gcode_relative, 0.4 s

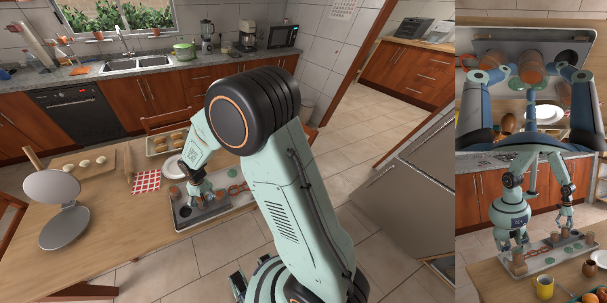R 392 149 115, 1 0 -100, 52 86 1, 56, tips 0 -35 146, 32 18 146, -31 18 146. Base. Camera 46 176 763, 63 -29 -72, -42 -91 0

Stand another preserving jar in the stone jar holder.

G91 G1 X0.3 Y0.0 Z-10.4 A0.0 B0.0 C0.0 S40.7
